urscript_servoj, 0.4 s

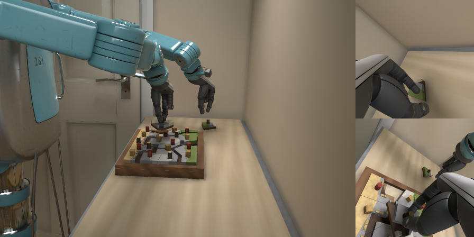R joints 81 8 -94 92 58 -51 30, 431 120 114, 1 1 -100, 48 88 1, 1, tips 15 37 124, 16 60 126, 7 44 69. L joints 81 38 -92 82 45 -84 101, 586 304 99, -1 0 -100, -63 -78 1, 11, tips 15 -28 124, 15 -65 126, 6 -43 74. Torso joints 374. Base. Camera 421 -944 377, 5 97 -24, 100 -5 2
servoj([1.4054, 0.1405, -1.6340, 1.6033, 1.0095, -0.8895, 0.5306]) # right
rq_move(254) # right
set_thumb([0.015, 0.037, 0.124]) # right
set_index([0.016, 0.060, 0.126]) # right
set_middle([0.007, 0.044, 0.069]) # right
servoj([1.4206, 0.6638, -1.6068, 1.4251, 0.7768, -1.4718, 1.7695]) # left
rq_move(226) # left
set_thumb([0.015, -0.028, 0.124]) # left
set_index([0.015, -0.065, 0.126]) # left
set_middle([0.006, -0.043, 0.074]) # left
set_torso([0.374])
set_base([0.000, 0.000, 0.0000])

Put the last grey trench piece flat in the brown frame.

servoj([1.3585, -0.1315, -1.6215, 1.2856, 1.0121, -0.8622, 0.4713]) # right
rq_move(255) # right
set_thumb([0.015, 0.040, 0.123]) # right
set_index([0.017, 0.057, 0.125]) # right
set_middle([0.007, 0.044, 0.070]) # right
servoj([1.3919, 0.6154, -1.6035, 1.1085, 0.8095, -1.4241, 1.8058]) # left
